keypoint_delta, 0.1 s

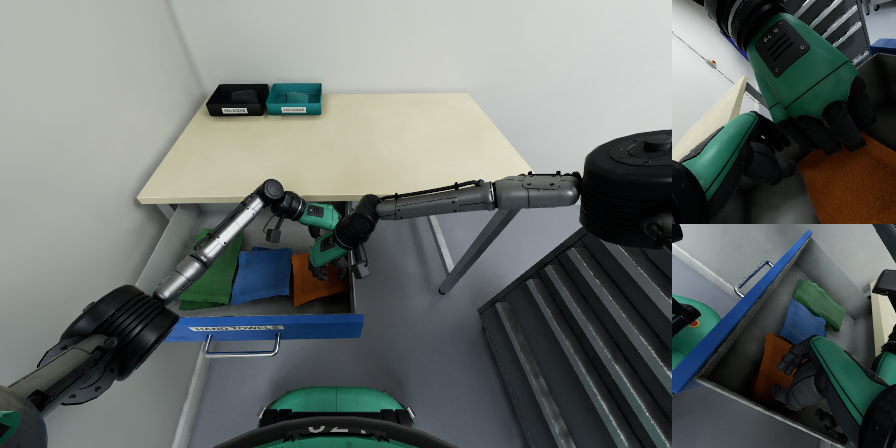R -9 546 283, 19 98 0, -98 19 1, 22, tips 15 28 124, 21 66 125, 4 66 125, -12 66 122, -27 68 109. L -11 549 385, 21 98 1, -98 21 0, 22, tips 15 -28 124, 21 -65 126, 4 -65 125, -13 -65 122, -28 -68 109. Base. Head 0 44. Camera 1297, 0 77 63, 100 0 0

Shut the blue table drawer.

R507483501496502497495500499t500500501i500500500m500500500r500500500l499500500 L499483500500499500491502502t500499500i500500500m500500500r501500500l500500500 B500500500 E500500
